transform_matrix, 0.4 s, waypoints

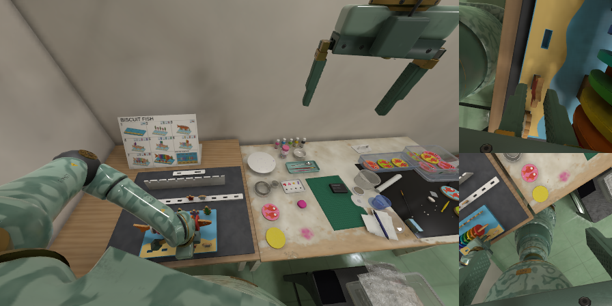R 398 -105 594, 0 0 -100, 0 -100 0, 110. L 218 200 65, 4 1 -100, 94 34 4, 21. Base. Camera 105 21 722, 67 18 -71, 26 -96 0
right matrix: 1.000 0.001 -0.003 0.398 0.001 -1.000 0.000 -0.105 -0.003 0.000 -1.000 0.594; gripper: 0.110
left matrix: -0.345 0.938 0.039 0.218 0.939 0.344 0.009 0.200 -0.005 0.039 -0.999 0.065; gripper: 0.021
base: 0.000 0.000 0.000

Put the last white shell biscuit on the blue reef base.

right matrix: 1.000 0.001 -0.003 0.398 0.001 -1.000 0.000 -0.106 -0.003 0.000 -1.000 0.594
left matrix: -0.345 0.938 0.039 0.217 0.939 0.345 0.009 0.201 -0.005 0.040 -0.999 0.078
